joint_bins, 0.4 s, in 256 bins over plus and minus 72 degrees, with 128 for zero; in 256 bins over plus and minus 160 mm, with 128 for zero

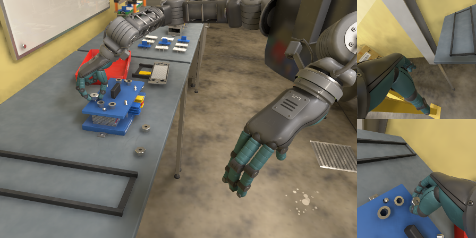R joints 68 65 -72 105 49 -71 61, 594 -354 89, -1 0 -100, 95 -31 -1, 21, tips 17 30 124, 24 64 125, 6 67 125, -10 41 57. L joints 59 57 -40 126 57 -98 52, 497 236 229, 0 0 -100, -100 0 0, 96, tips 15 12 123, 21 -106 124, 4 -106 125, -12 -107 122. Torso joints 263. Base. Camera 792 433 533, -46 -69 -56, -85 53 5

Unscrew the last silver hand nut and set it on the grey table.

129 134 128 115 178 156 38 16 128 128 128 128 128 128 128 128 128 128 129 127 128 128 128 128 128 128 128 255 128 128 128 128 128 128 128 128 128 128 128 128 127 128 128 128
